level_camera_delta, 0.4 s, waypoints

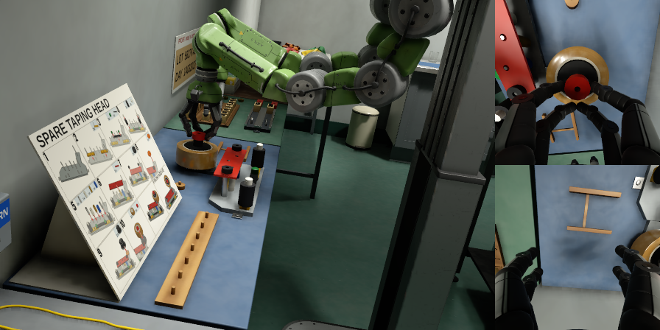R -57 395 1515, 0 100 0, 1 0 -100, 116, tips 19 -67 147, 18 66 147, -18 66 147, -18 -66 147. L -77 422 1324, 0 100 0, -96 0 29, 35, tips 19 25 145, 18 -26 146, -18 -9 145, -18 6 146. Base. Camera 525, 5 35 93, 99 -13 0

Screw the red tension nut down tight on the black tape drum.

R500500500500499500499t501499500i500500500m500499500r500500500 L500501501500492500523t499512501i500491500m500479501r500524500 B499501500
